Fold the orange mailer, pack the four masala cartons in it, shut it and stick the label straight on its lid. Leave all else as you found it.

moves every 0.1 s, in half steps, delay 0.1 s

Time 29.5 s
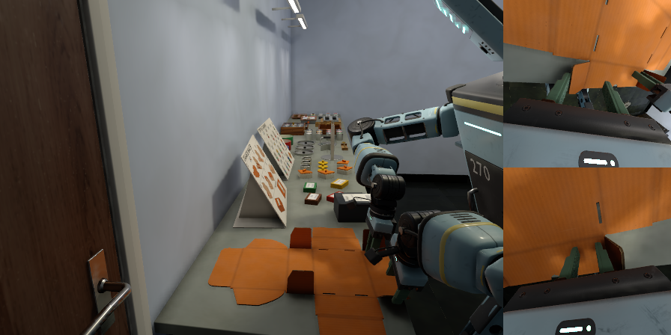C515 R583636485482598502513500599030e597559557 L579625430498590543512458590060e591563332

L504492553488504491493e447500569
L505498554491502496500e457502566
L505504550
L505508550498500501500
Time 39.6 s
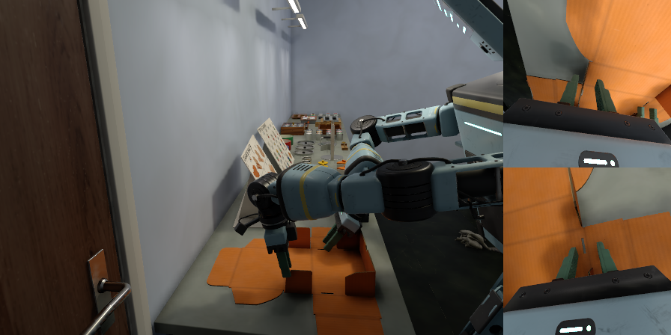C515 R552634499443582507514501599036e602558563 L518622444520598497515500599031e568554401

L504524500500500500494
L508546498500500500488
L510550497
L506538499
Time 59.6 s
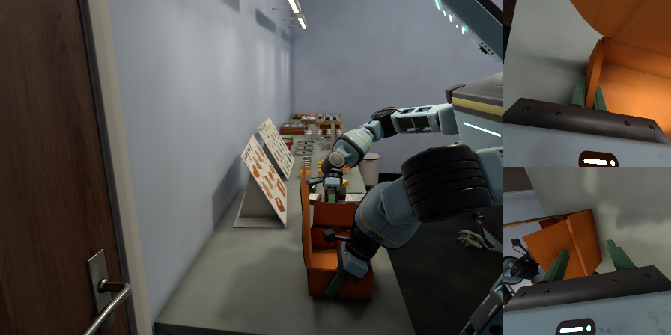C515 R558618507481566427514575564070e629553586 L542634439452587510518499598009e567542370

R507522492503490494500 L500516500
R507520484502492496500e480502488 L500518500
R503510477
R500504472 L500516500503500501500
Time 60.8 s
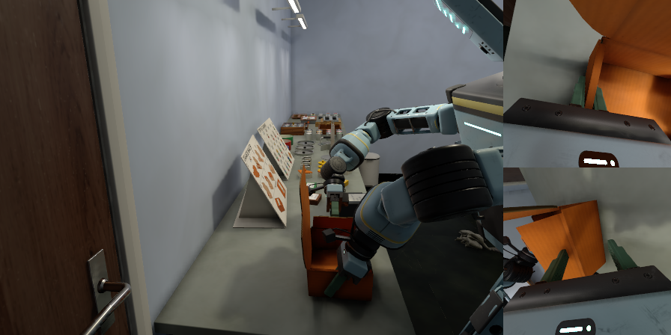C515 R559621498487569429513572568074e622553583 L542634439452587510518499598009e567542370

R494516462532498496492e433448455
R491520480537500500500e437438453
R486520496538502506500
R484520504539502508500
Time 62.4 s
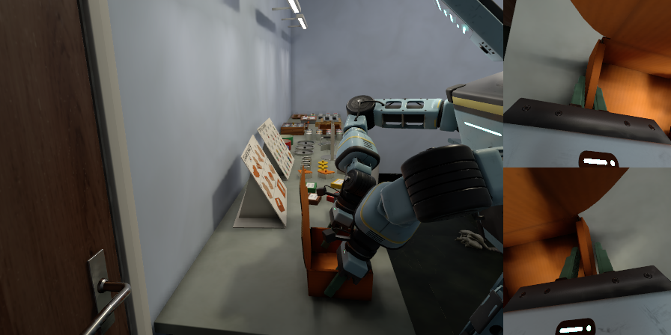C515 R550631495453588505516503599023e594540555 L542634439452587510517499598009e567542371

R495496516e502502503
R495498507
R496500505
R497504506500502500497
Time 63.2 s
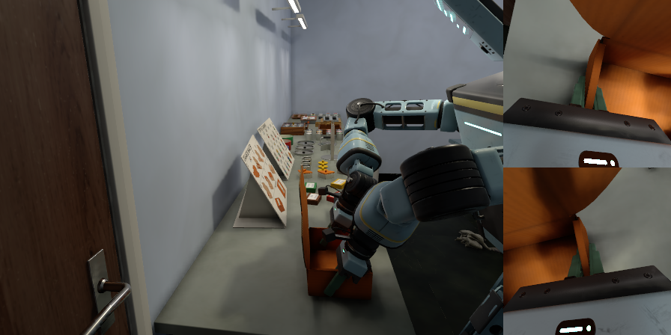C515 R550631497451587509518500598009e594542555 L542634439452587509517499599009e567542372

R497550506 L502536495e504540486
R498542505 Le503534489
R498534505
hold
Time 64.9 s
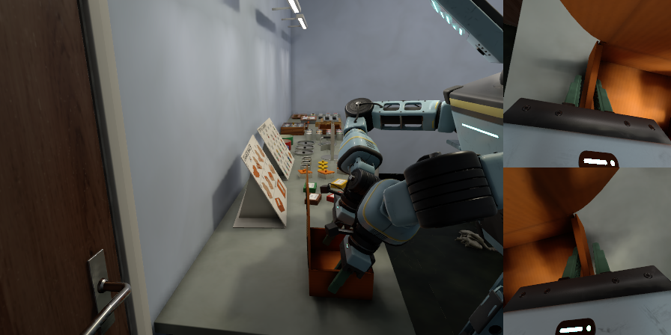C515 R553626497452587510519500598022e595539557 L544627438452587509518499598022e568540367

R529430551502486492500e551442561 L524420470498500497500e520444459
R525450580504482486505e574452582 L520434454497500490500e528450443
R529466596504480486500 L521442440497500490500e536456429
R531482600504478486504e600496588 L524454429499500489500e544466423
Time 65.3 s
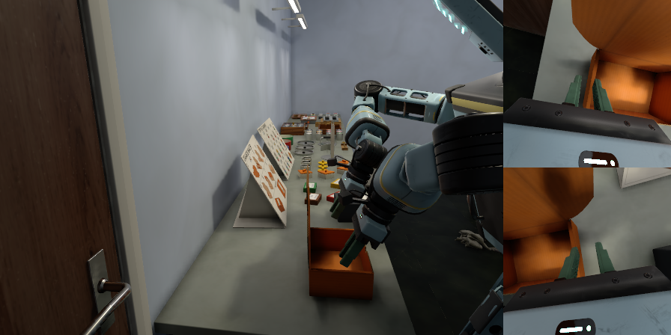C515 R560609506455589507511497599031e605526568 L550608432453588508518500598022e572527358

R531490600503478485500e608524586 L522464421499500489500e550474419
R529492601503480485504e609528574 L520468417499500489500
R529498601504480486500e604532558 L520474417496500489500
R528498599505478488505 L521476415497500490500
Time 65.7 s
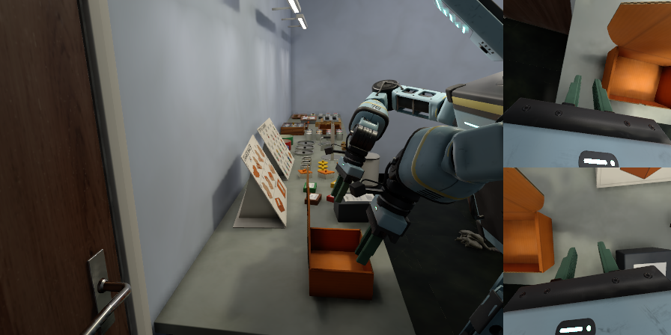C515 R566605528463593503494495600039e628528586 L555598416460591508518500598022e583521340

R528500599504478486500 L520478413497500490500
R527504597504478486504 L519484411499500489500
R527506597504478486500 L519484411499500489500
R526506595505478488505 L518486414497500490500
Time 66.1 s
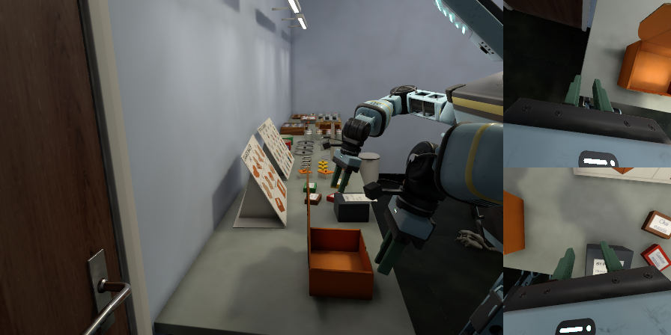C515 R573604550472596500478494597048e649534594 L559593397466594507518500598022e600523322

R527506593505480488500 L517488412496498489500
R526510591504480486504 L513492430497498490500
R526512591504478486500 L508498466
R524516587504478486505
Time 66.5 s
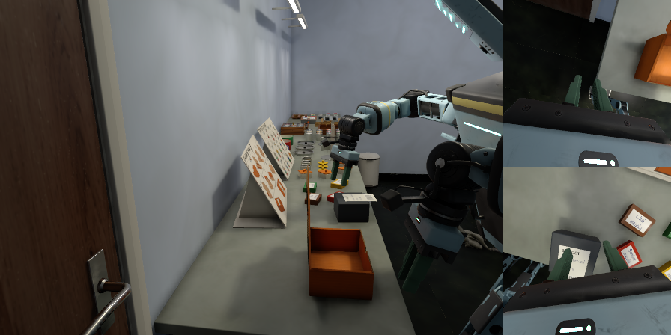C515 R579606570481598498463494593057e661538596 L563590380473596505518500598022e617531311

R522518588504478486500
R523522586504478486504 L498502501
R524526583505478488500
R522536575505480488505
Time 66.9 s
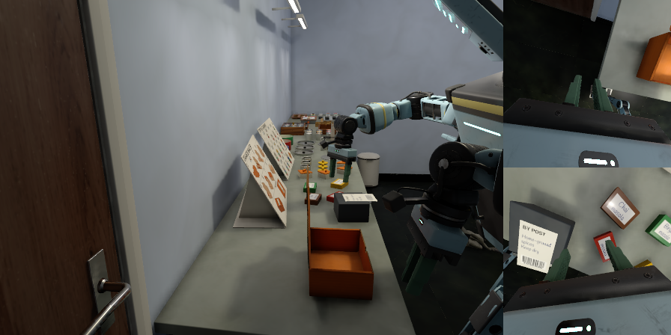C515 R584609589491600498448497585066e665540596 L563590379474596505518500598022e618531311

R518550564505480488500
R513544543503484489500
R506522519503492494500
hold
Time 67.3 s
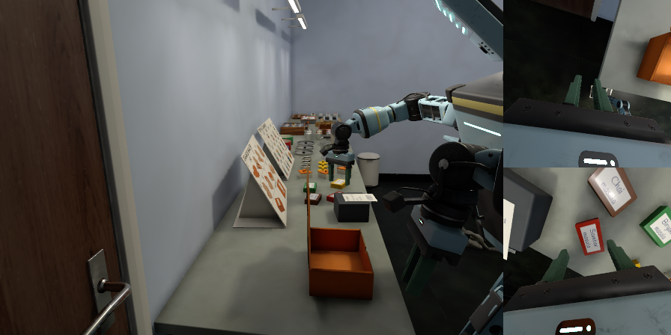C515 R588618602500600500436500577071e662540596 L563590379474596505518500598022e618531311

hold
hold
hold
hold
R503502501
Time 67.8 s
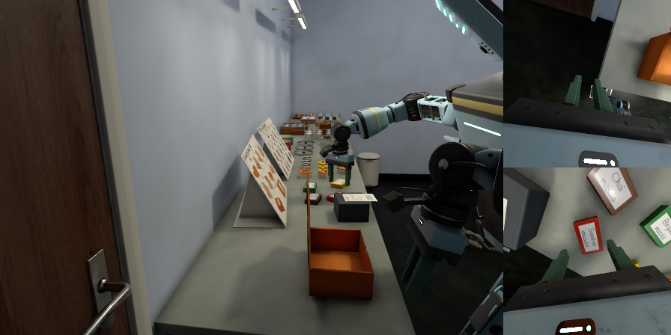C515 R588618603500600501436499576071e661540596 L563590379474596505518500598022e618531311

hold
hold
hold
R498540505500500500496
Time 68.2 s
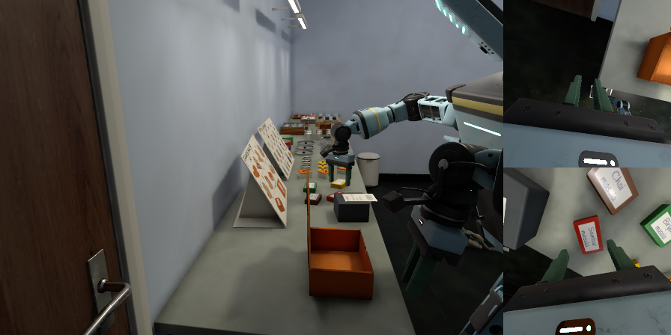C515 R589619603500600501436499576071e662540596 L563590379474596505518500598022e618531311

R497578511
R500584509500500500496
R499566503
R500538500500500500496
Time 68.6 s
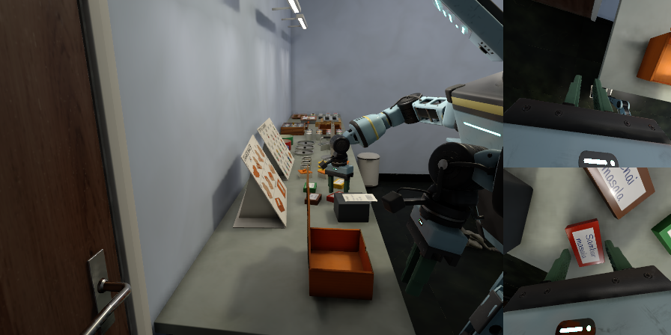C515 R588633604500600501436499576064e657542596 L563590379474596505518500598022e618531311

R500514500
R500500500498500501496
hold
R500500500500500500496
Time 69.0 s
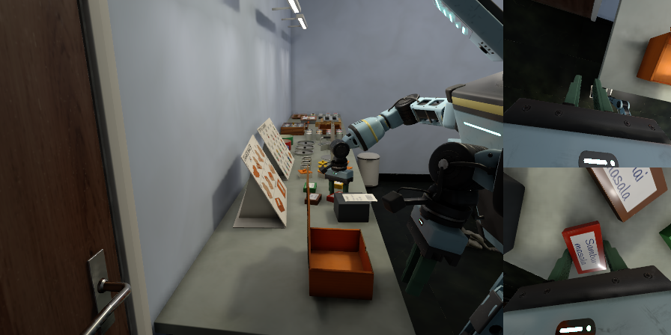C515 R588636604500600500436500576056e655543595 L563590379474596505518500598022e618531311

hold
R500500500500500500496
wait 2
R500456496500504500500
R500410488500510500500
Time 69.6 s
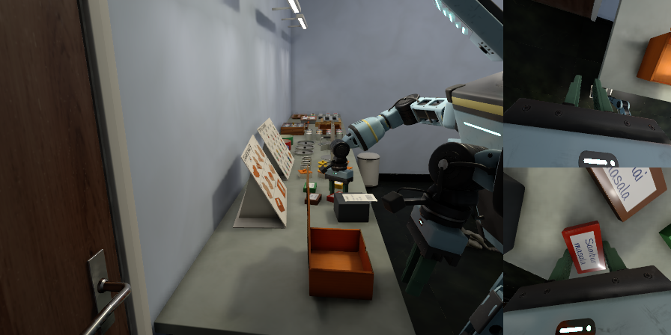C515 R588636604500600500436500576054e655543595 L563590379474596505518500598022e618531311

R502390478500512500500
R502396467502512499500
R498406453502512499500
R497414442500512500500
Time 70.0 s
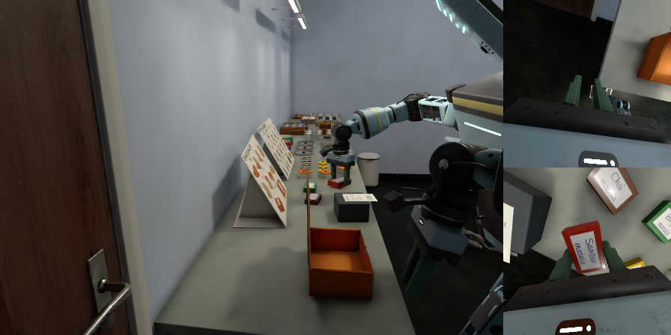C515 R588615600500600501442499581054e663541596 L563590379474596505518500598022e618531311

R497422433499512498500
R496430424499512498500
R494440416500512500500
R492450413500512500500
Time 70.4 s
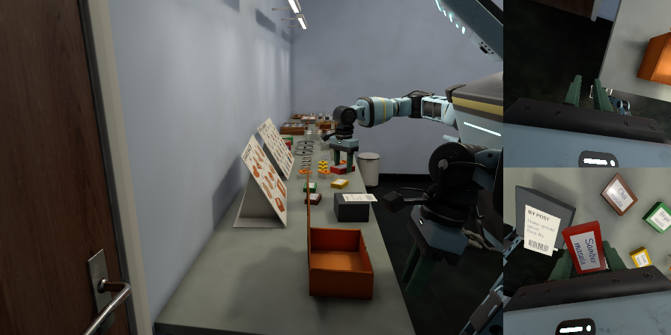C515 R588598586500600501450499586054e664539596 L563590379474596505518500598022e618531311

R491456406499512498500e462478498
R488462406499512498500e457468497
R488468406500512500500
R488472406498512501500
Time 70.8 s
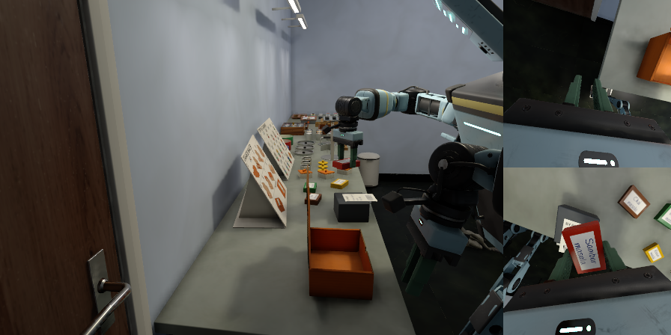C515 R586588566500600501458499591054e656534596 L563590379474596505518500598022e617531311

R485478405498512501500
R483482404500514500500
R482486402500514500500
R481488405498512501500e426466466
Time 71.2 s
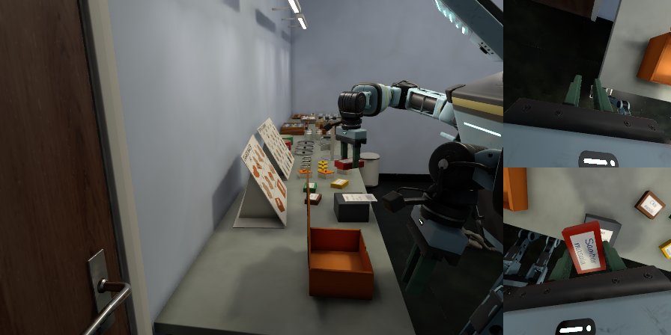C515 R582583545500600502467499594054e643528592 L563590379474596504518500598022e617532311

R480492408497512499500
R478494409500512500500
R478498409500512500500
R477500410498512501500e427478445
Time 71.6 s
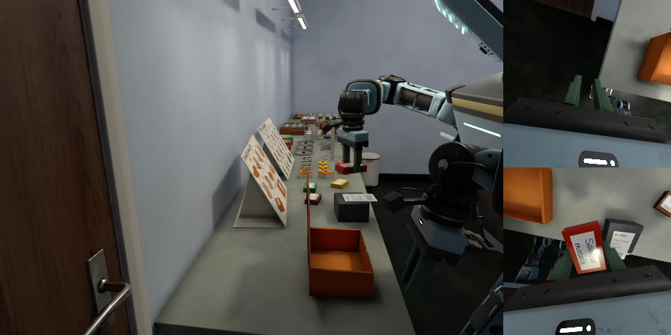C515 R578581525500600501475499597054e626522584 L563590379474596504518500598022e617532311

R475502411498512501500e432476440
R475504411500512500500
R474510414500512500500
R474512414500512500500
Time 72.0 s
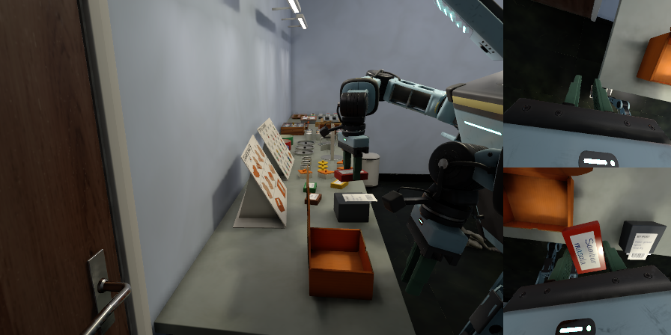C515 R573581505501600501484499599054e611517571 L563590379474596505518500598022e618531311

R473512416498512501500
R472516417498512501500e450498427
R471520420499512503500
R472524422501512502500
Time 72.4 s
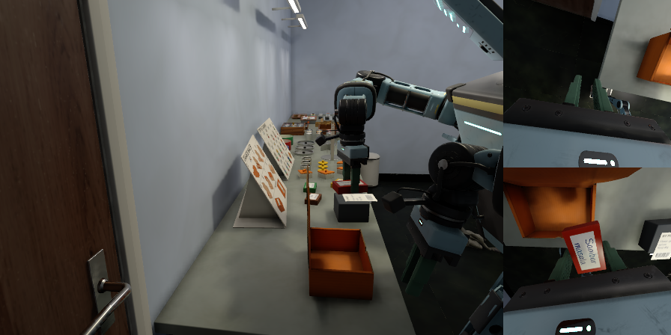C515 R567584487501600501494500600054e598517556 L563590379474596504518500598022e617531311

R470528423500512500500
R470534427500512500500
R471542432498512501500e471524432
R472548438498512501500e476524433
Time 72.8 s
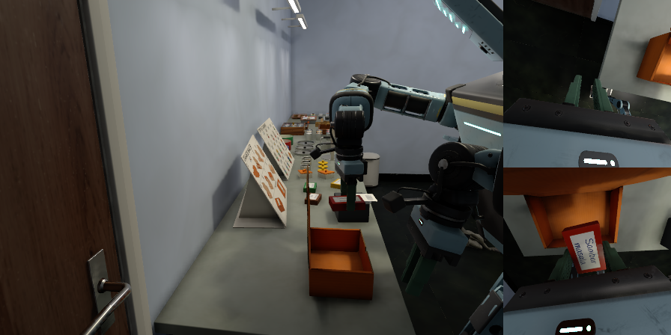C515 R560591470501600501503499600054e589521539 L563590379474596505518500598022e617531311

R476556445500512500500
R479562454501512502500
R484572468499512503500
R489570481498510501500
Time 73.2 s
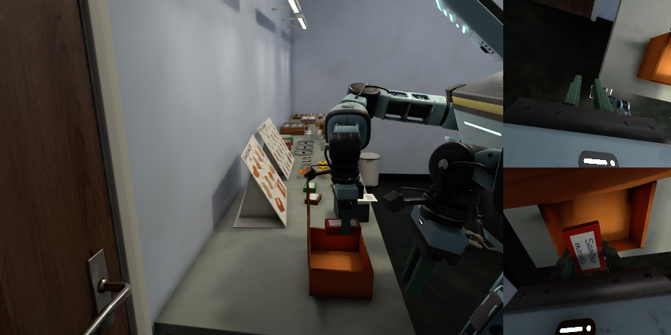C515 R555603458501600501512499599054e584528526 L563590379474596505518500598022e617531311

R496544493500506500500
R499514498
hold
R502500499
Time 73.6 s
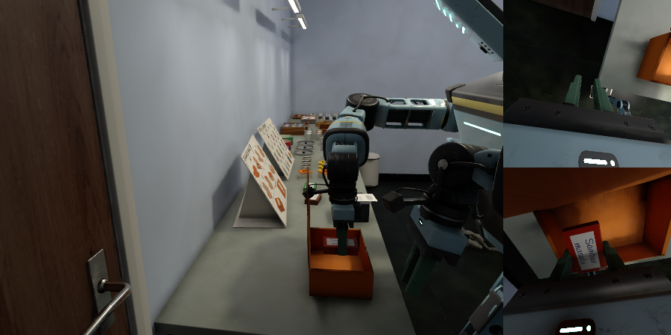C515 R553612455501600501517499599054e583534522 L563590379474596505518500598022e618531311

R502508499
R500542500e498518492 L500500500
R498576501
R500584500
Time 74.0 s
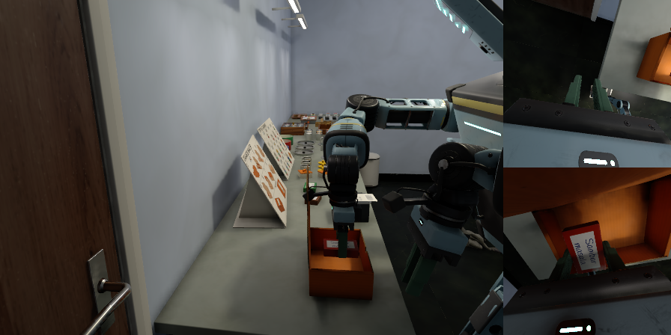C515 R553616455501600501517499599054e583536521 L563590379474596505518500598022e618531311

R500572500
R500558500498500501500
R500544500498500501519
R500524500
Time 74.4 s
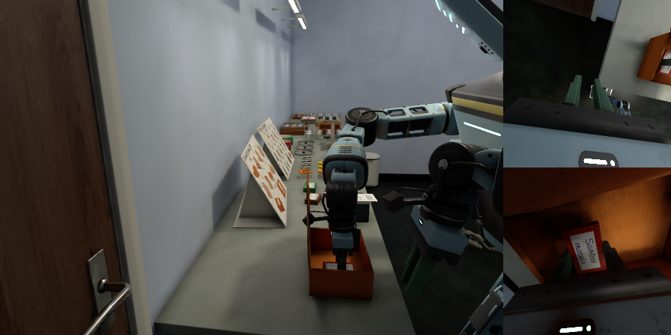C515 R553632455501600501517499599054e583546519 L563590379474596505518500598022e618531311

hold
hold
R500500500
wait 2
R500500500
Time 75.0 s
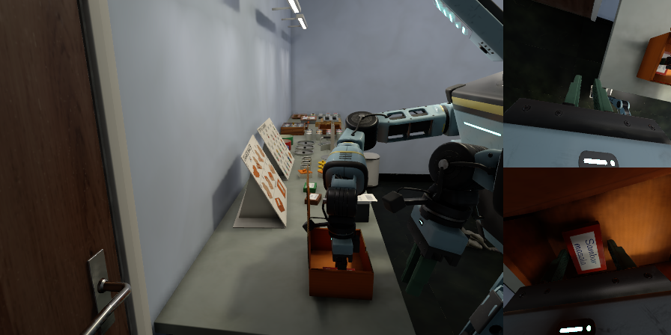C515 R553635455501600500517500599073e583548518 L563590379474596505518500598022e618531311

hold
R500494500
R500466500e498472504
R500436500e498452508
R498420501
R501420506502498499500
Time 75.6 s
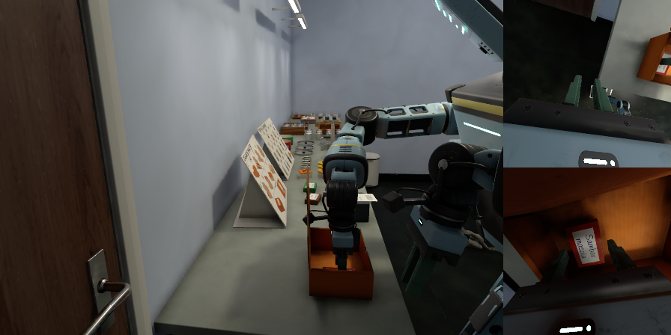C515 R553628455500600500517500599073e583543519 L563590379474596505518500598022e618531311

R511424531502490499500
R519430558500482500500
R527448584499478498500e521456587
R527466597499476498500e529462592
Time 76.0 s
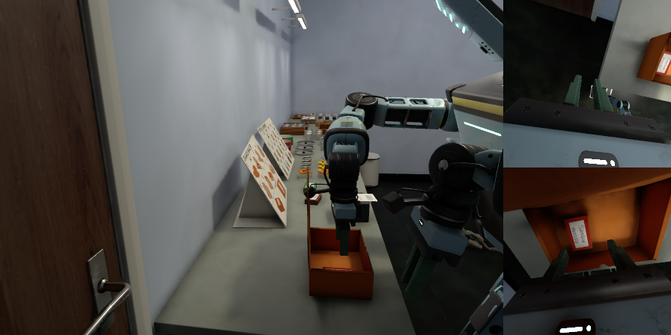C515 R555612461500600501510499599073e584533529 L563590379474596505518500598022e618531311

R525476601500476500500e535476595
R525482601500476500500e541486594
R523488602502476499500e547492591
R520490604502476499500e551494586
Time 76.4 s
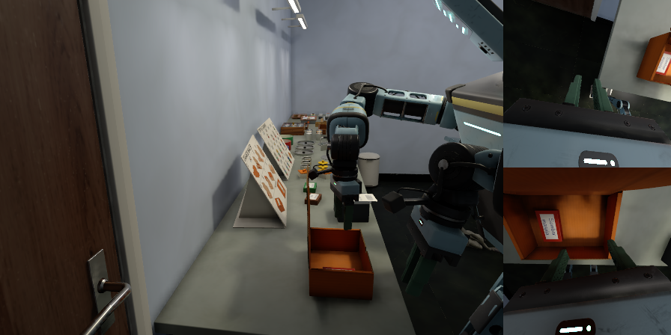C515 R561606483500600500492500600073e592527549 L563590379474596505518500598022e618531311

R516492601501476497500e554496580
R513494601499476498500e558498575
R510494600500478500500
R512498599502478499500
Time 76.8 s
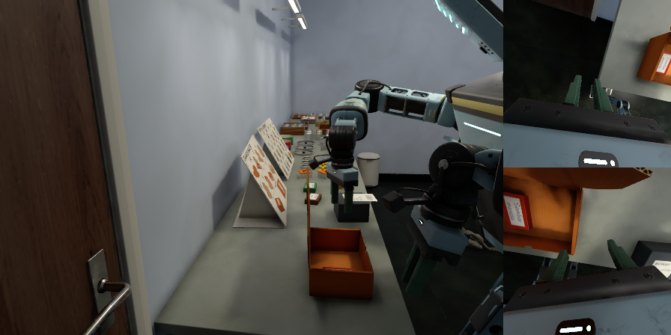C515 R565603505500600500474500597073e604526567 L563590379474596505518500598022e618531311

R508498599500476500500
R507500597500476500500
R504500597500476500500e562506545
R503500595502476499500e558504538
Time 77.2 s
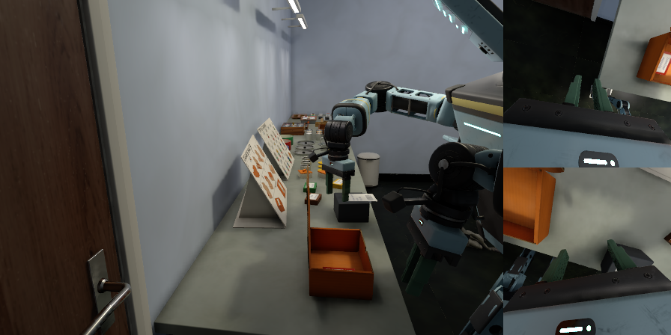C515 R567603526500600500458500591073e618528580 L563590379474596505518500598022e618532311

R501502596502476499500e552506531
R500506594500476500500
R498506593500476500500
R497506592500476500500
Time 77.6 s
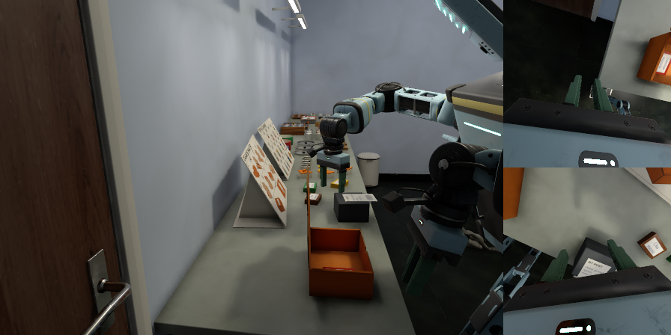C515 R567604547500600500442500582073e630530588 L563590379474596505518500598022e618531311

R494508591500476500500
R496510590500476500497
R493510589500476500497e521506509
R490512588501476502500e512502505
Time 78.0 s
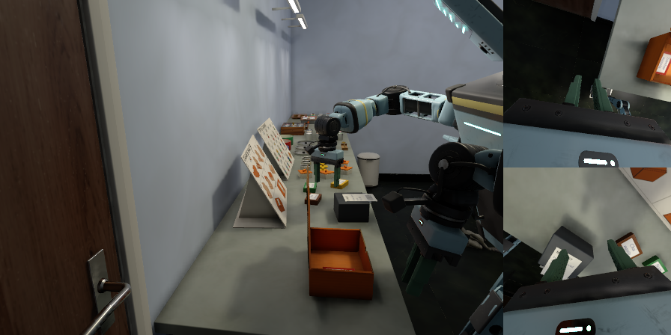C515 R567605567500600500429500570073e638533591 L563590379474596505518500598022e618531311

R489514587503476501500
R488516585503476501500
R486524581500476500500
R485530575500476500500
